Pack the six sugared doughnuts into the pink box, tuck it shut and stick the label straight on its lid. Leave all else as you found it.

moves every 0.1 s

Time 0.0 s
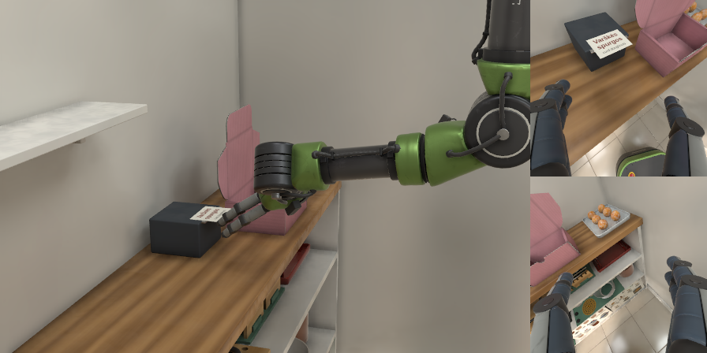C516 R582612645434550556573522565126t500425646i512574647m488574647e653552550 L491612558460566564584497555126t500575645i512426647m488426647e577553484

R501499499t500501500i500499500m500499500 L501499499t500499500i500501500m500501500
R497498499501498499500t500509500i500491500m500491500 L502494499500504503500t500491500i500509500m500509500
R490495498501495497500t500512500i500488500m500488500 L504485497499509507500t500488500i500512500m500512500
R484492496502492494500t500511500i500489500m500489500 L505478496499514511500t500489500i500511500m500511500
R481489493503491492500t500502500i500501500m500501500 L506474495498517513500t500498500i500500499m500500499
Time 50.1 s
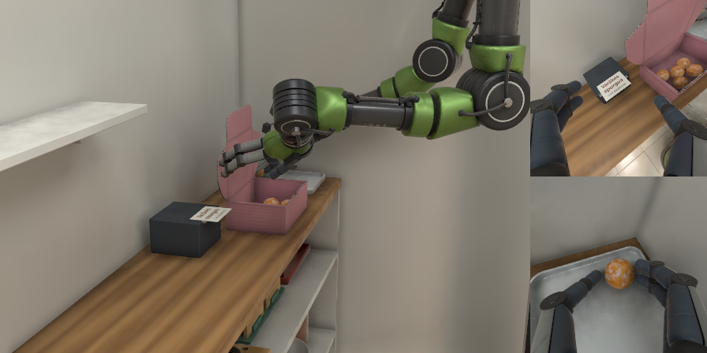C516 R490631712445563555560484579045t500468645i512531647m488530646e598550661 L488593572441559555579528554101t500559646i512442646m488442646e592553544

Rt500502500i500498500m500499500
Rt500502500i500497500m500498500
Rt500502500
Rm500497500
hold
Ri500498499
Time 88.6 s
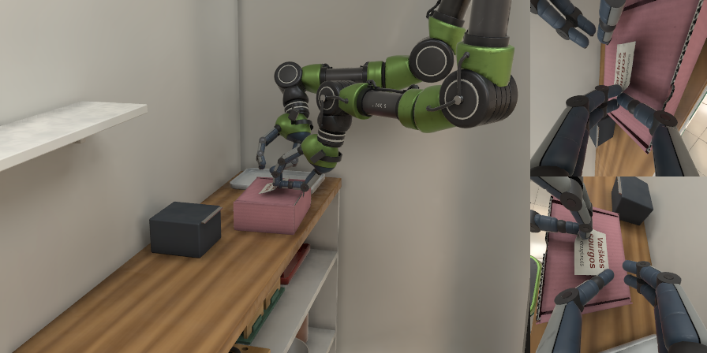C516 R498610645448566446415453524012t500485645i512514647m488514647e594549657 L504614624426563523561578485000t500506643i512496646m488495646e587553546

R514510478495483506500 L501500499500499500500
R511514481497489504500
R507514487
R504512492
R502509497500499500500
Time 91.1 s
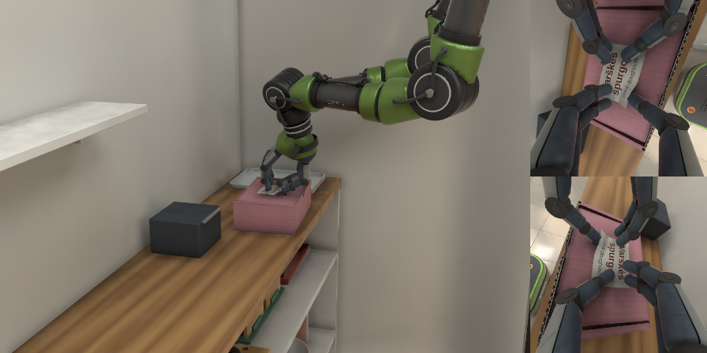C516 R501616639454561436414450515011t500486645i512514647m488514647e593549657 L502615622465589530591539491021t500521645i512483646m488483647e574552555

Rt500490503 L509501490499500499500
L511500486500500504500
Rt500490503 L513499481501499509500
L510498483502499510500
Rt500490503 L506499489501499508500t500504501
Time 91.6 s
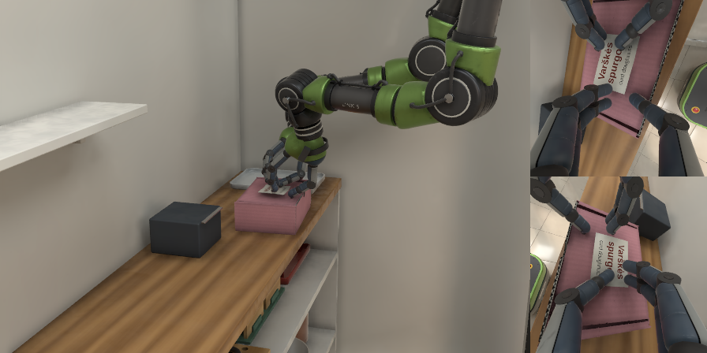C516 R501616639453561436415450515012t500485645i512514647m488514647e593549657 L505615617458585531588546493024t500524646i512483646m488483647e581553550

Lt500502501
hold
Rt500489503 Lt500500501
Lt500499500
L500501498500501501500t500499500
L500501493500504507500t500498499
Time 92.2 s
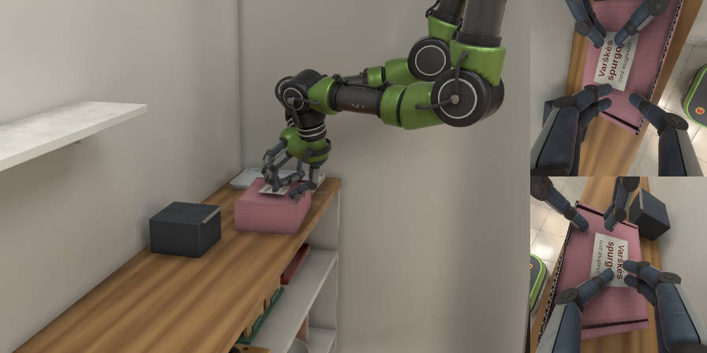C516 R501616639453561436415450515012t500485645i512514647m488514647e592549657 L505615616456584531587548493023t500523646i512483646m488483647e583553548

Rt500489503 L500500487500508513500
L501500483500511519500t500499499
Rt500489503 L501499482500512520500t500499500
L501501487500509515500
R501504498 L500504493t500498500
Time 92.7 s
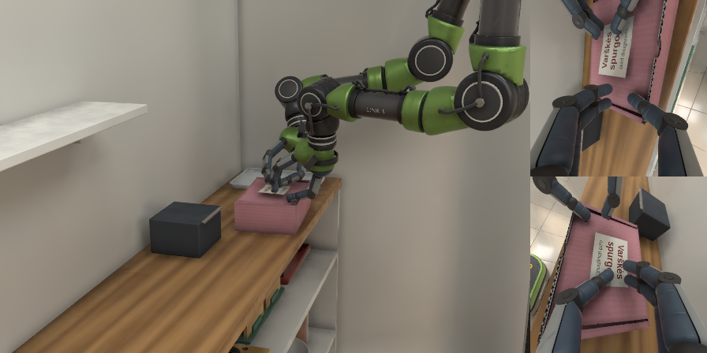C516 R501616639453561436415450515012t500485645i512514647m488514647e592549657 L505615611444573538573566482021t500521646i512483646m488483647e592553541

R497503490 L500505498t500497500
R493502481500499500500t500488503
R490501473 L500503500
R491502469 L500502499
R493503468t500490503
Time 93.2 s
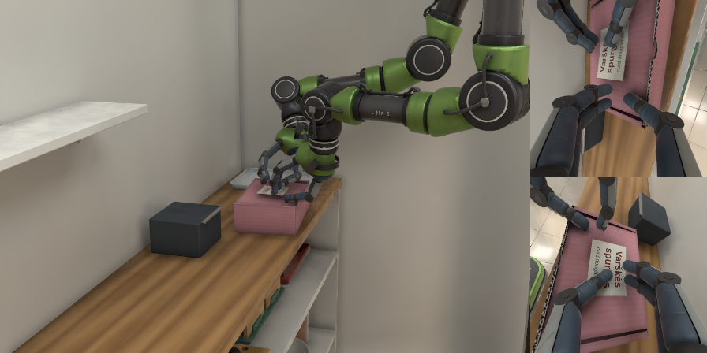C516 R499616634454561436415450514014t500483646i512514647m488514647e590549655 L505616610442572539571568481015t500516645i512483646m488483647e593553541

R496503468 Lt500503501
R507504475t500491503 Lt500504501
R516504482
R509503492 Lt500505502
R493502499 Lt500505502
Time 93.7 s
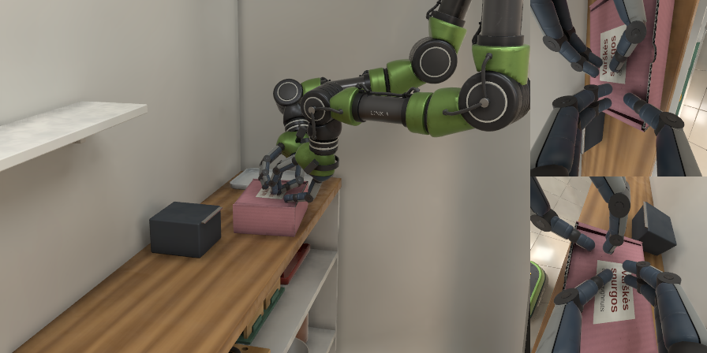C516 R500616624454561436415450514014t500483646i512514647m488514647e593550653 L505616610442572539571568481015t500515645i512483646m488483647e593553541

R478502504t500492502 Lt500506502
R471502509t500493502 Lt500506502
R480503520501500500500t500495502 Lt500506502
R493504532t500496502
R505504541t500497501 Lt500507502
